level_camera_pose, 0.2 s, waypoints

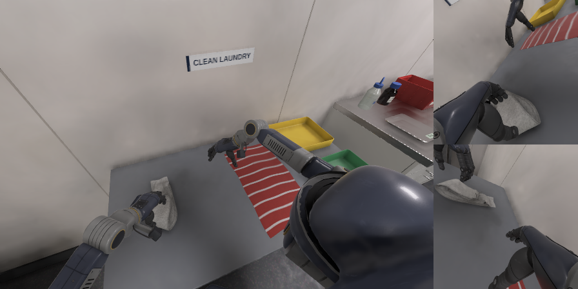R 27 598 500, 0 100 0, -95 0 32, 96, tips 15 -12 123, 21 106 124, 4 106 125, -12 107 122, -28 104 102. L -214 623 280, 3 99 14, -21 14 -97, 63, tips 15 -8 125, 21 -86 126, 4 -86 126, -12 -87 122, -28 -89 109. Base. Head -32 44. Camera 705, 0 70 71, 100 0 0
R507650375500600500405500532096t500500500i500500500m500500500r500500500l500500500 L447656320503599514479514403063t500500500i500500500m500500500r500500500l500500500 B500500500 E500500

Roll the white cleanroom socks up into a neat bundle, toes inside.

R507649375500600500405500532096t499501500m500499500l501500501 L447658320503599514481514403064
